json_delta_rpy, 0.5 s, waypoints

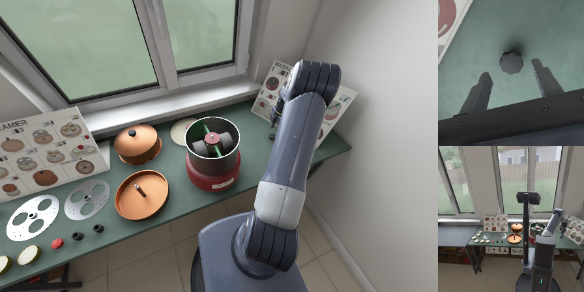R 527 -287 64, 0 1 -100, -100 3 0, 58. Base. Camera 14 134 719, 59 -15 -80, -24 -97 0

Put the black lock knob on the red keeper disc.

{"arm": {"position": {"x": 0.0, "y": 2.7, "z": -44.0}, "rotation": {"roll": -0.2, "pitch": 0.2, "yaw": 0.1}}, "base": {"forward": 0.0, "left": -0.1, "turn_left": 0.0}}
